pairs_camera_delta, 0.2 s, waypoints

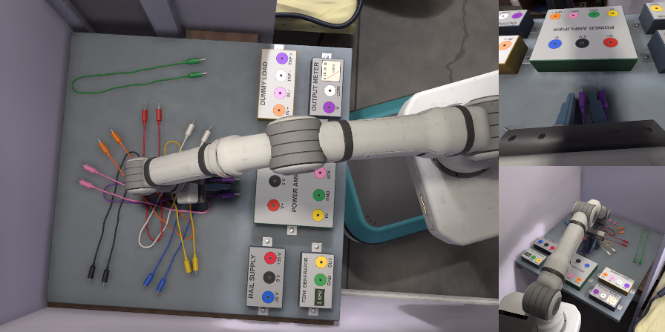R -58 31 1404, 75 4 66, 3 99 -10, 22. Base. Camera 1427, -1 -10 -100

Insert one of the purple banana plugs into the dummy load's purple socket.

position x=+1 y=+1 z=+8 rotation rx=-0.1 ry=+0.1 rz=-0.1
